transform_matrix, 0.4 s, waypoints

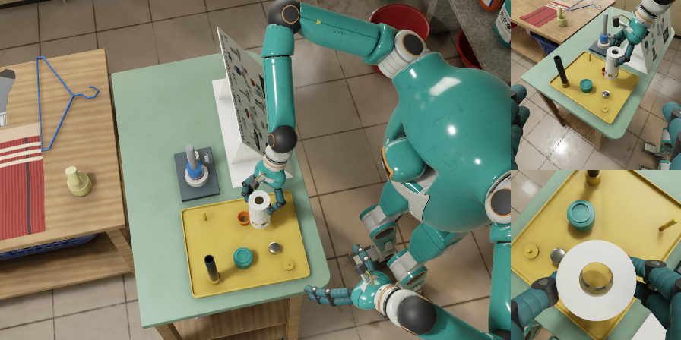R 497 -131 162, 38 17 -91, 43 -90 1, 52, tips 0 -35 145, 12 34 147, -12 34 146. L 464 190 384, 26 -77 -59, -95 -30 -4, 126, tips 0 75 145, 12 -74 147, -12 -74 147. Base. Camera 775 521 1660, -18 -44 -88, -90 44 -3
right matrix: 0.818 0.435 0.377 0.497 0.400 -0.900 0.172 -0.131 0.414 0.010 -0.910 0.162; gripper: 0.052; thumb: 0.000 -0.035 0.145; index: 0.012 0.034 0.147; middle: -0.012 0.034 0.146
left matrix: 0.147 -0.953 0.264 0.464 -0.568 -0.300 -0.766 0.190 0.809 -0.037 -0.586 0.384; gripper: 0.126; thumb: 0.000 0.075 0.145; index: 0.012 -0.074 0.147; middle: -0.012 -0.074 0.147
base: 0.000 0.000 0.000

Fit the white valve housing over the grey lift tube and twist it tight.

right matrix: 0.659 0.693 0.292 0.538 0.635 -0.721 0.277 -0.222 0.403 0.003 -0.915 0.285; gripper: 0.037; thumb: 0.000 -0.018 0.141; index: 0.012 0.021 0.144; middle: -0.012 0.021 0.144
left matrix: 0.148 -0.953 0.264 0.464 -0.569 -0.300 -0.766 0.190 0.809 -0.037 -0.587 0.384
